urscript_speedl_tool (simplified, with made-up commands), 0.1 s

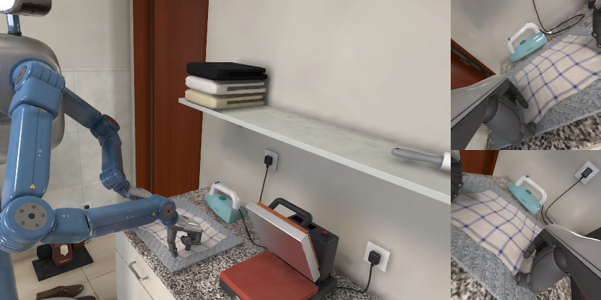R -115 829 1127, 0 100 0, 68 0 73, 24, tips 21 35 177, 22 97 178, 9 62 106, -14 57 94, -30 56 84. L -319 829 1321, 0 100 0, -68 0 -73, 24, tips 21 -35 176, 22 -97 178, 9 -62 105, -14 -57 94, -31 -55 85. Camera 862, 2 33 94, 100 -7 0

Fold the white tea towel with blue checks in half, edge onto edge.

right: speedl(in_tool([0.000, 0.000, 0.000, 0.00, 0.00, 0.00]), a=5)
right: rq_move(210)
right: set_thumb([-0.002, 0.013, 0.000])
right: set_index([0.002, -0.014, -0.002])
right: set_middle([0.000, 0.000, 0.000])
right: set_ring([0.000, 0.000, 0.000])
right: set_little([0.000, 0.000, 0.000])
left: speedl(in_tool([0.000, 0.000, 0.000, 0.00, 0.00, 0.00]), a=5)
left: rq_move(210)
left: set_thumb([0.000, 0.000, 0.000])
left: set_index([0.000, 0.000, 0.000])
left: set_middle([0.000, 0.000, 0.000])
left: set_ring([0.000, 0.000, 0.000])
left: set_little([0.000, 0.000, 0.000])
